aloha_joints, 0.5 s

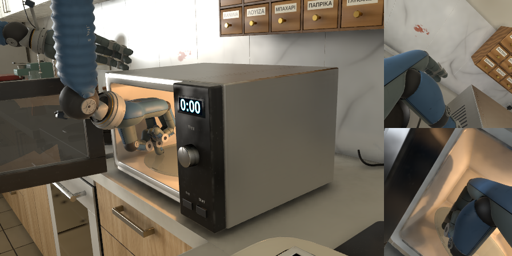R joints 125 -10 22 118 13 60 -15, 694 0 18, 45 11 -89, 86 21 46, 0, tips 37 70 129, 32 77 199, 11 70 120, -18 64 107. L joints 125 78 50 120 51 13 -58, 703 297 278, 33 -87 -36, -93 -36 3, 154, tips 26 17 196, 37 -167 199, 7 -168 200, -22 -169 194. Torso joints 329. Camera 177 -857 315, 58 78 -23, 80 -60 -5
[2.188, 1.367, 0.867, 2.094, 0.896, 0.225, -1.014, 1.00, 0.026, 0.017, 0.196, 0.037, -0.167, 0.199, 0.007, -0.168, 0.200, -0.022, -0.169, 0.194, 2.188, -0.178, 0.378, 2.068, 0.232, 1.047, -0.255, 0.00, 0.037, 0.070, 0.129, 0.032, 0.077, 0.199, 0.011, 0.070, 0.120, -0.018, 0.064, 0.107, 0.329]

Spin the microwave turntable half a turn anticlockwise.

[2.188, 1.365, 0.867, 2.093, 0.897, 0.225, -1.014, 1.00, 0.026, 0.017, 0.196, 0.037, -0.167, 0.199, 0.007, -0.168, 0.200, -0.022, -0.169, 0.194, 2.215, -0.179, 0.389, 2.155, 0.336, 1.094, -0.240, 0.00, 0.037, 0.071, 0.129, 0.032, 0.076, 0.199, 0.010, 0.070, 0.119, -0.018, 0.064, 0.107, 0.329]
